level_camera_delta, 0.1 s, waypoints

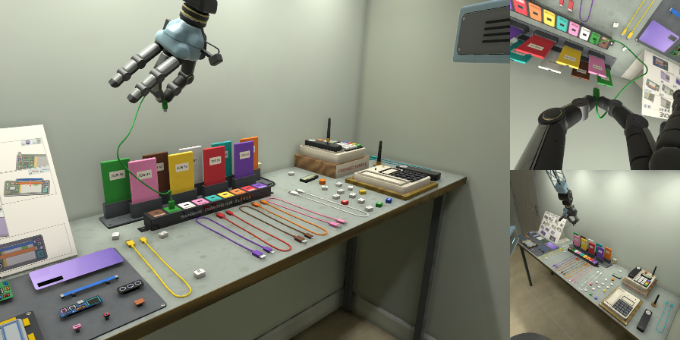R -211 82 897, -43 88 22, -51 -4 -86, 0, tips 0 -10 176, 30 126 155, 0 13 178, -30 126 155. Base. Camera 1231, 0 29 96, 100 0 0

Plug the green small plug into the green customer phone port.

R404569525497506498500t500505498i500500500m500490496r500500500
